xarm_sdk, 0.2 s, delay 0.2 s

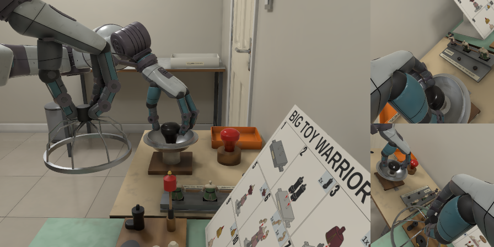R 522 78 270, 1 0 -100, 76 65 1, 14, tips 21 40 153, 29 75 155, 6 73 155. L 572 403 121, 0 0 -100, -100 10 0, 60, tips 21 -18 154, 30 -98 155, 6 -98 155. Camera 803 -352 416, -23 91 -34, 97 24 -1
right.set_servo_cartesian([522.0, 78.3, 270.1, 179.6, 0.0, 130.3])
right.set_gripper_position(98)
right.move_thumb(21.5, 39.9, 153.2)
right.move_index(29.5, 75.1, 155.0)
right.move_middle(5.8, 72.8, 154.6)
left.set_servo_cartesian([572.3, 402.6, 120.5, 179.8, -0.1, -95.5])
left.set_gripper_position(430)
left.move_thumb(21.5, -17.6, 153.8)
left.move_index(30.2, -98.4, 154.8)
left.move_middle(5.8, -97.9, 154.6)

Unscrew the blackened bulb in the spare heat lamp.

right.set_servo_cartesian([521.6, 78.5, 270.0, 179.7, 0.1, 130.3])
right.set_gripper_position(0)
right.move_thumb(22.1, 53.0, 149.3)
right.move_index(28.8, 64.2, 151.6)
right.move_middle(5.6, 68.7, 152.7)
left.set_servo_cartesian([570.9, 403.4, 121.1, 180.2, -0.4, -134.3])
left.set_gripper_position(431)
left.move_thumb(21.6, -17.1, 153.8)
left.move_index(30.2, -98.9, 154.9)
left.move_middle(5.8, -97.6, 154.6)
